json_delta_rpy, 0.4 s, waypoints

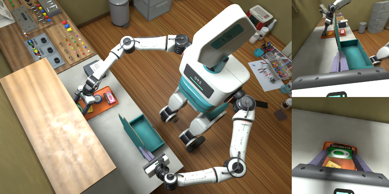R 721 -389 838, 56 -1 -83, -2 -100 0, 89. L 556 73 944, -2 -86 -50, -100 2 0, 2. Base. Camera 752 282 2120, -31 -34 -89, -80 60 4

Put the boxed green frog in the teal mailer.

{"right": {"position": {"x": -0.2, "y": 0.3, "z": 20.3}, "grip": 0.68}, "left": {"position": {"x": 0.0, "y": 0.1, "z": 0.1}, "rotation": {"roll": 0.0, "pitch": -0.1, "yaw": 0.0}, "grip": 0.00}, "base": {"forward": 0.1, "left": 0.0, "turn_left": 0.0}}
